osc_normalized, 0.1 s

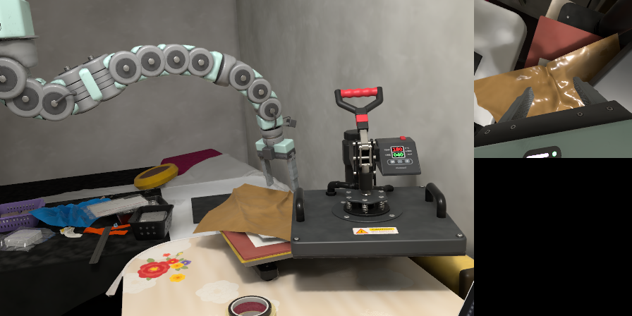R 820 90 935, 16 11 -98, 61 -79 0, 84. Base. Camera 422 -1310 1382, 18 95 -24, 98 -20 -8

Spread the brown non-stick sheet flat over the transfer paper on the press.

[-0.010, -0.012, 0.015, -0.004, 0.003, -0.010, -0.49, 0.000, 0.000, 0.000]
